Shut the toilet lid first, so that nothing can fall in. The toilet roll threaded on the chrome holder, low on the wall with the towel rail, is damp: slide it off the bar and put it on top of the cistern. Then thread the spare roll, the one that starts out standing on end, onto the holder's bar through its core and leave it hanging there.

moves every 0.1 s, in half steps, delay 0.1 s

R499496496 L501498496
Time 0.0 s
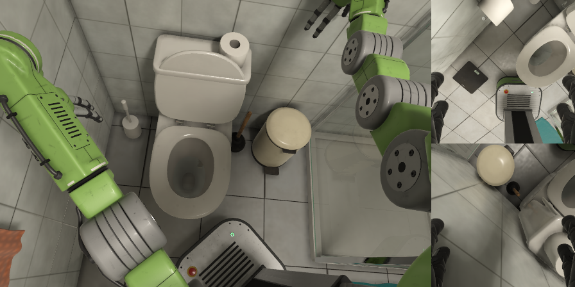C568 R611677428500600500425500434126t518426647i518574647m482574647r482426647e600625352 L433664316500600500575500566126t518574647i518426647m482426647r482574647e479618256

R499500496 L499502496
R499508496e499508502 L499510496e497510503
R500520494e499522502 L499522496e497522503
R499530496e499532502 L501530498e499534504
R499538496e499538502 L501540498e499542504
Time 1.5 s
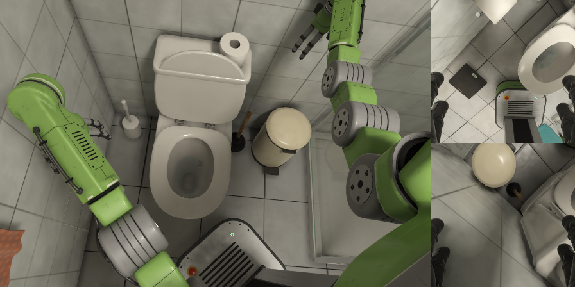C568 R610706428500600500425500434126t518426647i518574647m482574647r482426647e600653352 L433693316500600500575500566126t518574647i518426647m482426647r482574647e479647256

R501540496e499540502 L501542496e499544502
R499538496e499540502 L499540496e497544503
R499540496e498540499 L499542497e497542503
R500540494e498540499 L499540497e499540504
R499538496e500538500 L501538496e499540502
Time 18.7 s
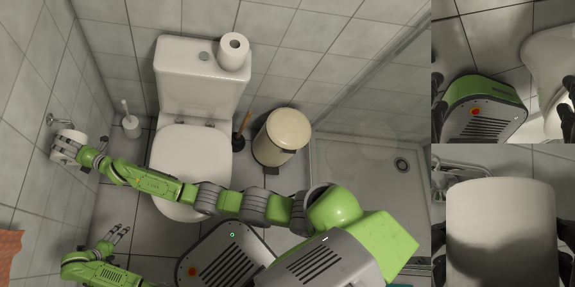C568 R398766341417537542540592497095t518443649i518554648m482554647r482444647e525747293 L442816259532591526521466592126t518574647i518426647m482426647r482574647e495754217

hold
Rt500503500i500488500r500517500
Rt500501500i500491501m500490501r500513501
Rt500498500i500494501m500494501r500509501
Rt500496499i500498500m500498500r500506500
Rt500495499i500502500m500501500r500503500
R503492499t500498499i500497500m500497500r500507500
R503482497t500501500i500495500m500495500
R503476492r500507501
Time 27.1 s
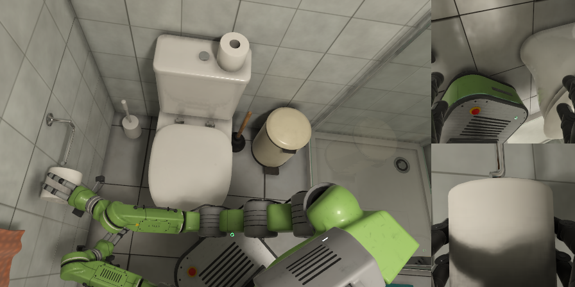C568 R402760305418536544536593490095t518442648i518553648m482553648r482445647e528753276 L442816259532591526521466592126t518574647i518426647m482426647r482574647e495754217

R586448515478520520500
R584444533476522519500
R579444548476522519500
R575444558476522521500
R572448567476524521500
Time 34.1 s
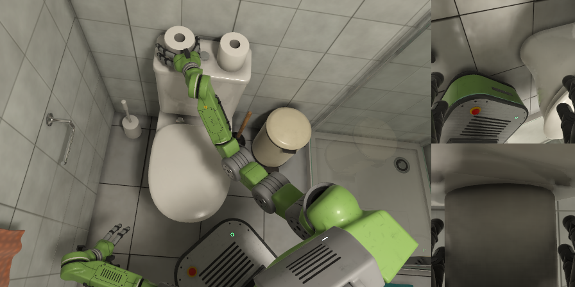C568 R492729432470537588405500468126t518426647i518574646m482574646r482426647e550750326 L442816259532591526521466592126t518574647i518426647m482426647r482574647e495754217

R517478449
R526470431
R534468419500506500500
R544474414502516501500
R559482421502526501500
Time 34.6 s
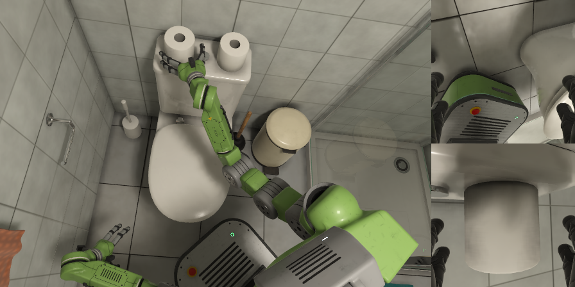C568 R497724417471536589405500469126t518426647i518574646m482574646r482426647e551755320 L442816259532591526521466592126t518574647i518426647m482426647r482574647e495754217

R577490435502534501500
R591492455502538501500
R601492477500538500500
R600490498498538499500
R593488513496536499500
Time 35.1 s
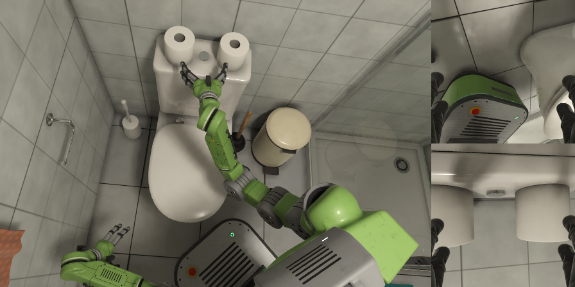C568 R518721403496534594400499496126t518426647i518574646m482574646r482426647e554760311 L442816259532591526521466592126t518574647i518426647m482426647r482574647e494754217

R579488516496530499500
R562488511498524499500
R541492504498516499500
hold
R506498500
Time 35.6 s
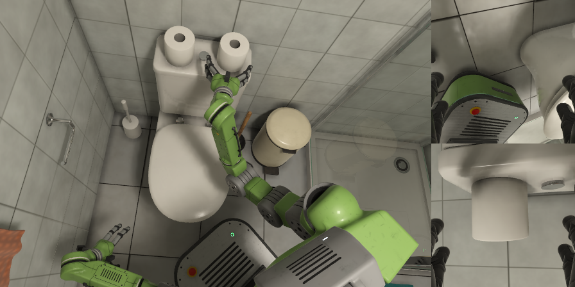C568 R537718405518536591402500520126t518426647i518574646m482574646r482426647e555758314 L442816259532591526521466592126t518574647i518426647m482426647r482574647e494754217

hold
hold
R506506519
R509516541
R514524558
R515526567
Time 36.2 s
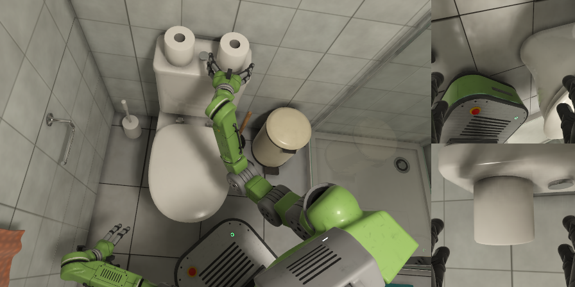C568 R539720410519537591402500521126t518426647i518574646m482574646r482426647e556758316 L442816259532591526521466592126t518574647i518426647m482426647r482574647e494754217

R517526569
R517526567
R513522555
R511514542
R507506522
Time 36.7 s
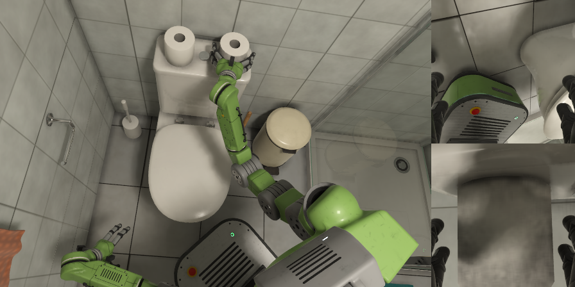C568 R542727427520537591402500521126t518426647i518574646m482574646r482426647e560757323 L442816259532591526521466592126t518574647i518426647m482426647r482574647e494754217

R502502507
hold
R501498498
hold
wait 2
R501498496
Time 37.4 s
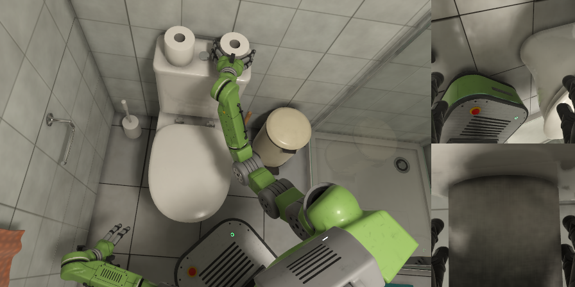C568 R543728430519537591402500520126t518426647i518574646m482574646r482426647e560756324 L442816259532591526521466592126t518574647i518426647m482426647r482574647e495754217

hold
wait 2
Rt500506500i500494500m500494500r500506500
Rt500511500i500488500m500489500r500511500
Rt500511500i500488500m500488500r500511500
Rt500509500i500489500m500489500r500511500
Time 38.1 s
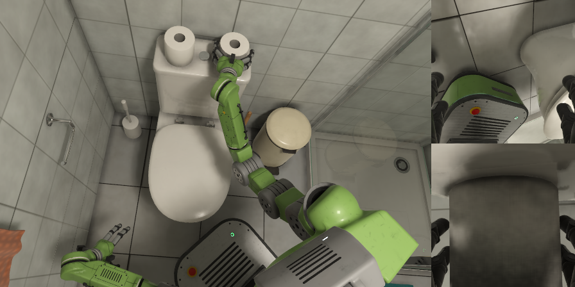C568 R543728430519537591402500520114t518435647i518565647m482565647r482435647e560757324 L442816259532591526521466592126t518574647i518426647m482426647r482574647e495754217

Rt500506500i500501500m500496500r500504500
Rt500497500m500496500r500504500
Ri500494501m500497501
Rt500502501i500486501m500489501r500510501
Rt500510502i500479501m500483501r500517501
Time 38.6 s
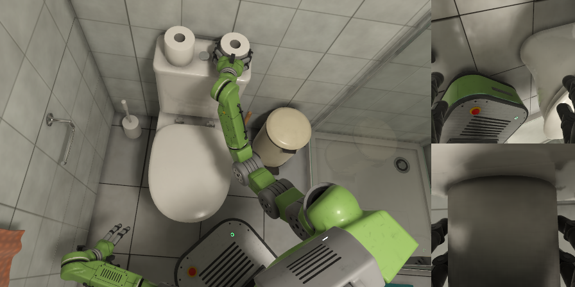C568 R543728430519537591402500520109t518436647i518561647m482558647r482442647e560756324 L442816259532591526521466592126t518574647i518426647m482426647r482574647e495754217

Rt500511502i500480501m500483501r500518501
Rm500486501
Rr500517501
Ri500484501
hold
Rt500505501i500487501m500491500r500514501
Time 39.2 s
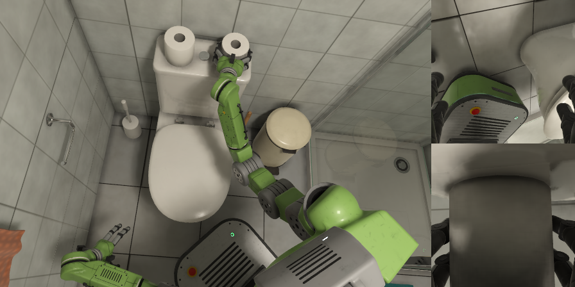C568 R543728430519537591402500520097t518442648i518554647m482550648r482447647e560757324 L442816259532591526521466592126t518574647i518426647m482426647r482574647e495754217

Rt500503500i500490501m500494500r500510501
Rt500501500i500494501m500498500r500506501
R501490496t500499500i500495501m500499500
R501472490
R497462478501496496500t500501500
R490466463501490492500i500496500
R477474444499484485500t500509499i500490499m500490499r500511499
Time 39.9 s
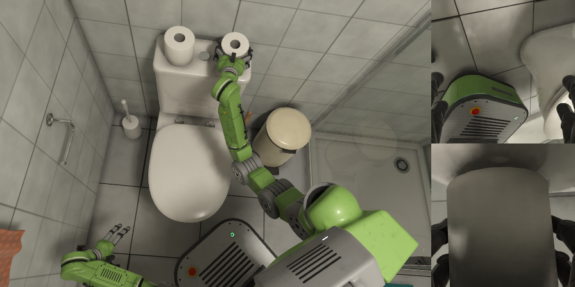C568 R542723427518536592402502518097t518440648i518553648m482551648r482448648e559755324 L442816259532591526521466592126t518574647i518426647m482426647r482574647e495754217

R462478426501480479500
R451482414502476475500
R443486408501472473500i500490500m500490500r500509500
R441488408501472473500i500490500
R436492408503472473500
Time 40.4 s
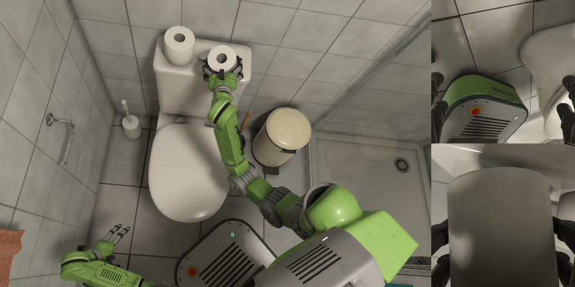C568 R530718406505533594403522497094t518442647i518552647m482550647r482450647e557759314 L442816259532591526521466592126t518574647i518426647m482426647r482574647e495754217

R436494410503474473500
R433496412503474473500
R432498413505472474500
R431502413505472474500
R430504415505472472500
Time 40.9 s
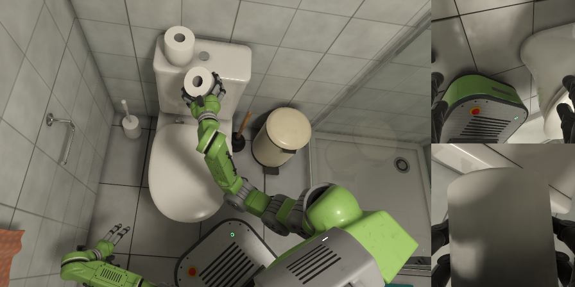C568 R510717380487530594416547473093t518443647i518552647m482549647r482450647e553763299 L442816259532591526521466592126t518574647i518426647m482426647r482574647e494754217

R429506417505474472500
R427508416507474475500e486506461
R427510418507472475500e485506463
R428512420507472475500e489504464
R427514422508472475500e490500467
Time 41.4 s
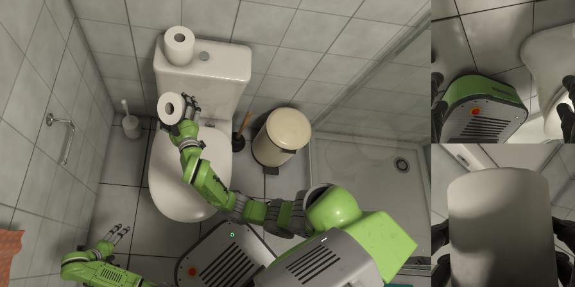C568 R492719360473530592436566460093t518443647i518552647m482549647r482450647e550764290 L442816259532591526521466592126t518574647i518426647m482426647r482574647e495754217

R425518422508472475500e492500468
R425520423508472475500e491500470
R424522425510472478500e490500473
R423524427510472478500e489500475
R425526430510472478500e489498477
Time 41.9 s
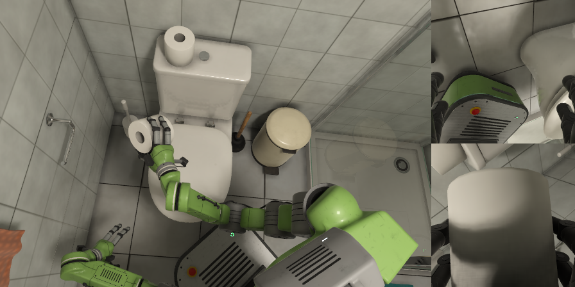C568 R471725340458530586464581454093t518443647i518552647m482549647r482450647e547764281 L442816259532591526521466592126t518574647i518426647m482426647r482574647e494754217

R424528432510470478500e488498479
R421532433512470479500e489498482
R420534437512470479500e487496483
R421536441511470480500e486494487
R420540443513470481500e485496488
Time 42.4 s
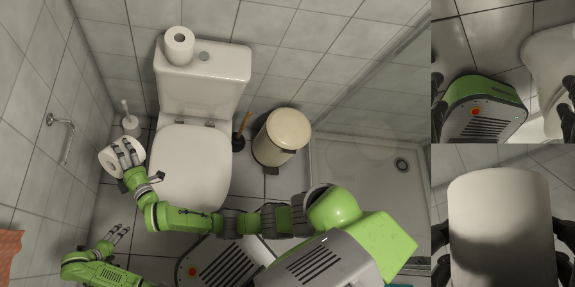C568 R448733322444533576494590457093t518443647i518552647m482549647r482450647e543763275 L442816259532591526521466592126t518574647i518426647m482426647r482574647e494754217

R419544447513470481500e484494490
R418546451512468483500e483492494
R416548454514468484500e480490497
R417552459514468484500e477488499
R416552467513468486500e474484502
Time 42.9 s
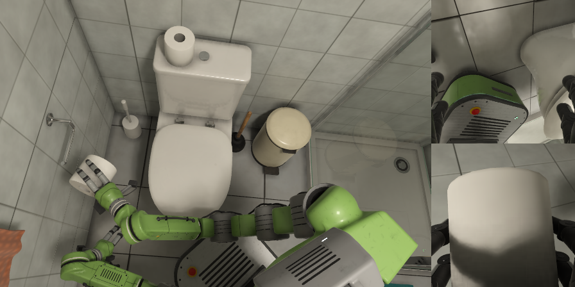C568 R425746308431535563520593470093t518443647i518552647m482549647r482450647e538760272 L442816259532591526521466592126t518574647i518426647m482426647r482574647e495754217

R413552477515468488500e470480507
R413550487515468488500e466476512
R418546497515468488500
R432534508511474491500
R449520514508480494500
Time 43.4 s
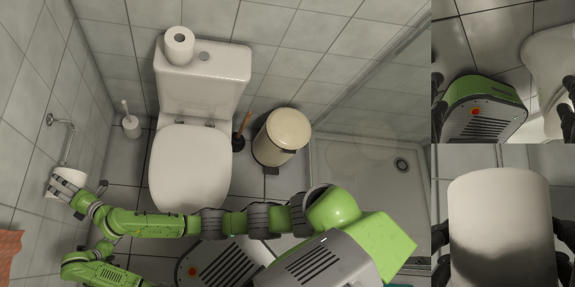C568 R402760304420537548538592491093t518443647i518552647m482549647r482450647e529754274 L442816259532591526521466592126t518574647i518426647m482426647r482574647e495754217

R470506515505486498500
R489500509
hold
hold
hold
hold
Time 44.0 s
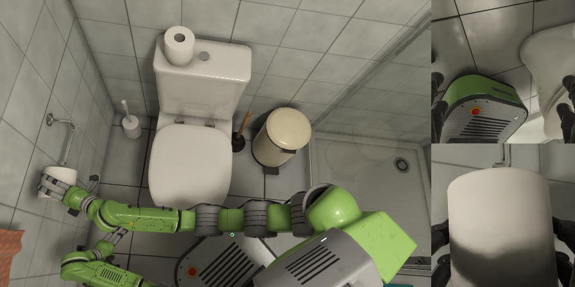C568 R396762305418537543540592497093t518443647i518552647m482549647r482450647e524749277 L442816259532591526521466592126t518574647i518426647m482426647r482574647e495754217

hold
R503498503
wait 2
R502496501
hold
R501496503
R503498516
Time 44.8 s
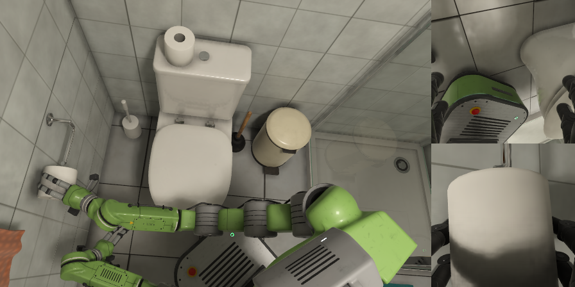C568 R396762306418537543540592497093t518443647i518552647m482549647r482450647e524749277 L442816259532591526521466592126t518574647i518426647m482426647r482574647e495754217

R505498529
R507498536
R506498538
R506498544
R506498551
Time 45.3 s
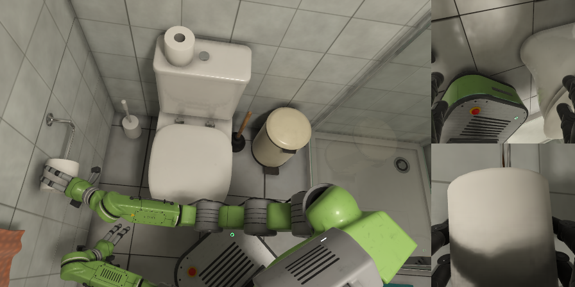C568 R396762313418537543540592497093t518443647i518552647m482549647r482450647e525750280 L442816259532591526521466592126t518574647i518426647m482426647r482574647e495754217

R506496561
R506496568
R508496570
R508498570
R508498564
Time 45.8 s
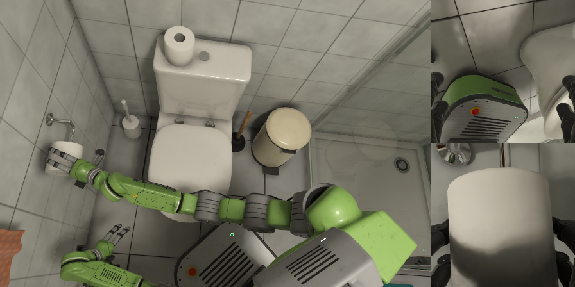C568 R398762329418537543540592497093t518443647i518552647m482549647r482450647e525748288 L442816259532591526521466592126t518574647i518426647m482426647r482574647e495754217

R507500555
R506512532
R504516512
R504512501
R502502501
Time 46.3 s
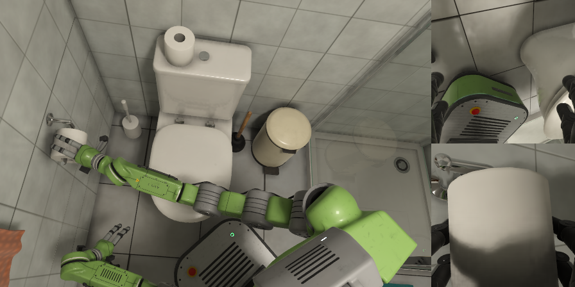C568 R399765341418537543540592497093t518443647i518552647m482549647r482450647e525747293 L442816259532591526521466592126t518574647i518426647m482426647r482574647e495754217

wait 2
Rt500505501i500493500m500493500r500506500
Rt500502500i500498500m500498500r500502500
Rt500499500i500501500m500501500r500499500
Rt500499500i500501500m500501500r500499500
Rt500498500i500501500m500501500r500498500
Rt500498500i500501500m500502500r500497500
Rt500495500i500505500m500507500r500492500
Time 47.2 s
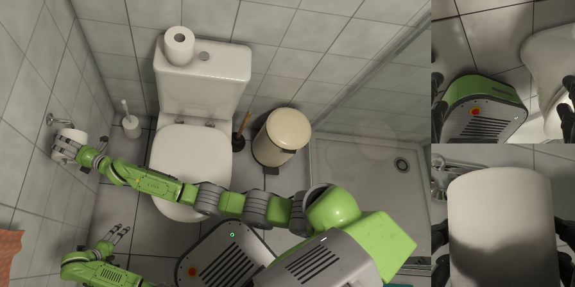C568 R398766341418537543540592497099t518440647i518555646m482552647r482448647e525747293 L442816259532591526521466592126t518574647i518426647m482426647r482574647e495754217

Rt500492500i500511500m500515500r500488500
Rt500488500i500518499m500519499r500484500
Rt500490500i500515500m500515500r500485500
Ri500508500
Ri500501501
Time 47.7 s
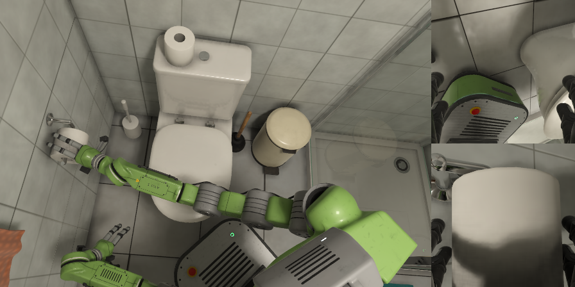C568 R398765341418537543540592497126t518426647i518575646m482574646r482427647e525747293 L442816259532591526521466592126t518574647i518426647m482426647r482574647e495754217

hold
Ri500499500m500499500
R505496498
R523490489
R543480479
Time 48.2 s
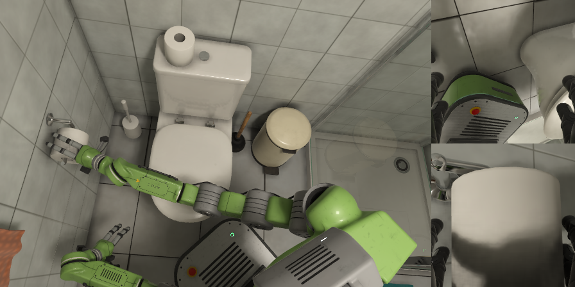C568 R399765340418537543540592497126t518425647i518574647m482574647r482426647e525747293 L442816259532591526521466592126t518574647i518426647m482426647r482574647e495754217

R564470467
R579462460
R588456458
R590452461
R586452464
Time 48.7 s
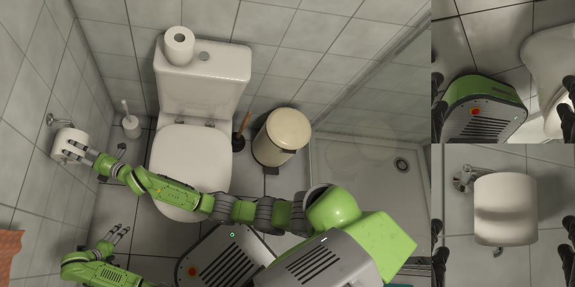C568 R418756331417537543539592497126t518425647i518574646m482574647r482426647e538760288 L442816259532591526521466592126t518574647i518426647m482426647r482574647e495754217

R579454468
R561462476
R544472483
R524484491
R510494497
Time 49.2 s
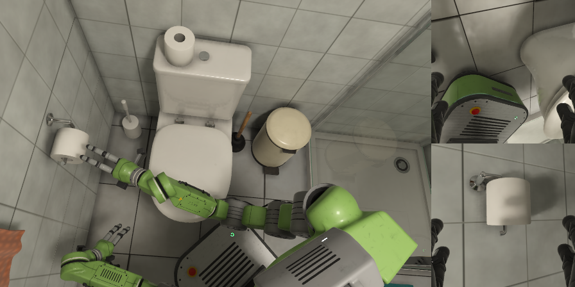C568 R434747324417537543539592497126t518425647i518574646m482574647r482426647e549765284 L442816259532591526521466592126t518574647i518426647m482426647r482574647e494754217

hold
hold
hold
hold
hold
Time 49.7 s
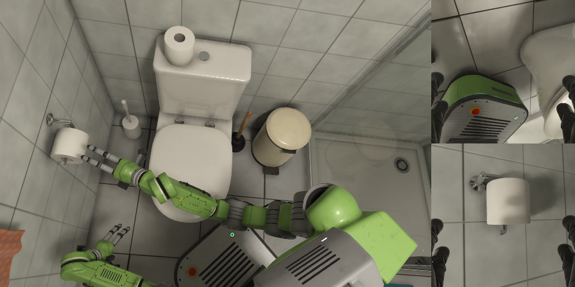C568 R435747324418537543540592497126t518425647i518574646m482574647r482426647e550765284 L442816259532591526521466592126t518574647i518426647m482426647r482574647e494754217

hold
hold
hold
hold
hold
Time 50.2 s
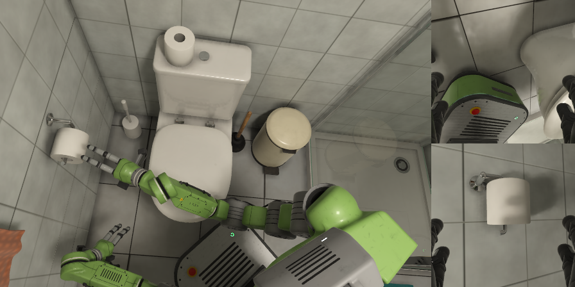C568 R434747324418537543540592497126t518425647i518574646m482574647r482426647e549765284 L442816259532591526521466592126t518574647i518426647m482426647r482574647e494754217

done
